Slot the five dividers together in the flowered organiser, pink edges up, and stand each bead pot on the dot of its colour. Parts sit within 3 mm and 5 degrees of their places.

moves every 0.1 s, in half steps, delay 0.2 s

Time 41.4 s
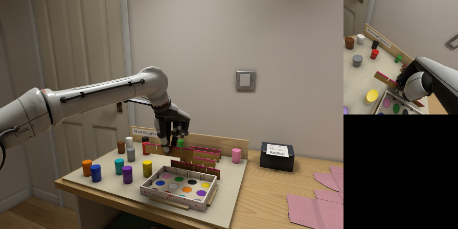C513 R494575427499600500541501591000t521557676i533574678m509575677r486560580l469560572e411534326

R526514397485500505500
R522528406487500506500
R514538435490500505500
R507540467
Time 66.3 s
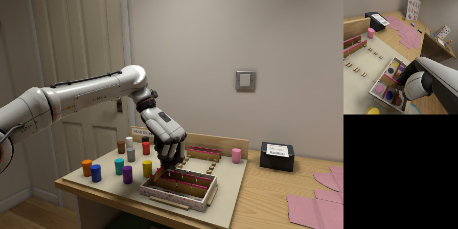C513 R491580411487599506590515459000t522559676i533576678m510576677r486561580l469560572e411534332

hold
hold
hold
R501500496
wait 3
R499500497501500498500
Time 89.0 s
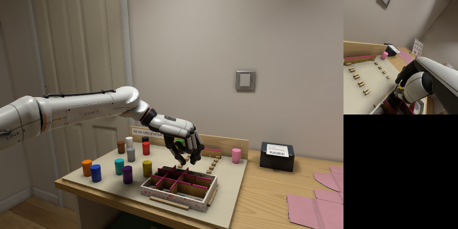C513 R512581425528596507596472506014t522549677i534584678m509584678r486558593l469556584e407533326

R531500564509448486500
R527498556509456486500
R525500549510460489500
R523500538510468491500
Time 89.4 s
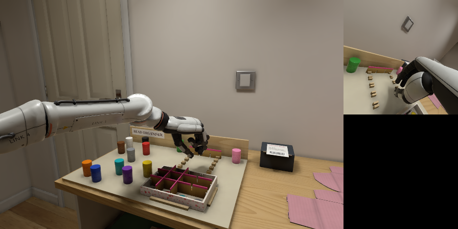C513 R519581441531592523583462541014t522549677i534584678m509584678r486557594l470555584e410533327

R518498527507476492500
R515498524505480493500
R515500524505480493500
R514500526506480494500
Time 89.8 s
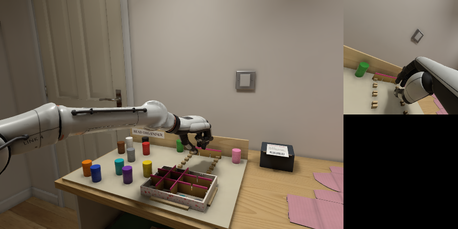C513 R523581450530589533569456557014t522549677i534584678m509584678r486557594l470555584e414534331

R515500524506480496500
R514500526504478495500
R516498527505478493500
R516500527504478495500
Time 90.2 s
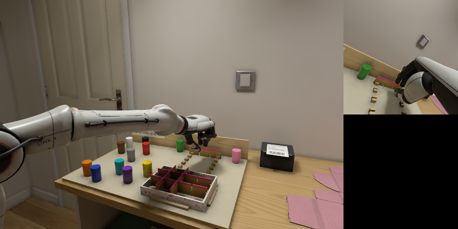C513 R526581456528587539558452566014t522549677i534584678m509584678r486557594l470555584e419536334

R516500527504478495500
R515502529505478493500
R515506531505478493500
R511508523504482495500
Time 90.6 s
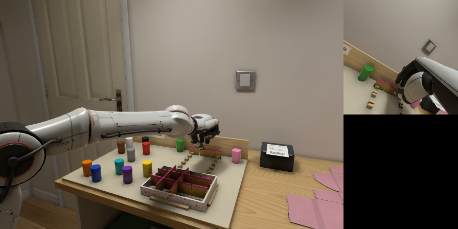C513 R529581463525586545544448573014t522549677i534584678m509584678r486557594l470555584e426539339

R505504510
hold
R499496497502500501500
hold
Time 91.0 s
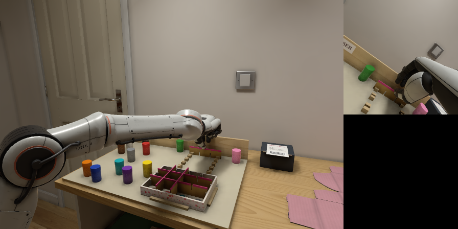C513 R531582467523584549534446577014t522549677i534584678m509584678r486557594l470555584e430541341

hold
hold
hold
R499512502
R500526506
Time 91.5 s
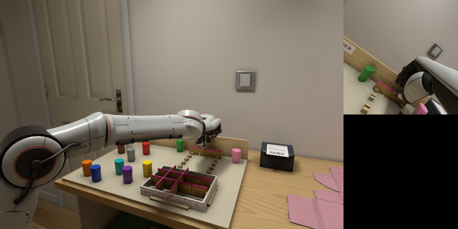C513 R531582467523584549535446576014t522549677i534584678m509584678r486557594l470555584e430541341

R500534506
R499530502
R498526499
R501522498
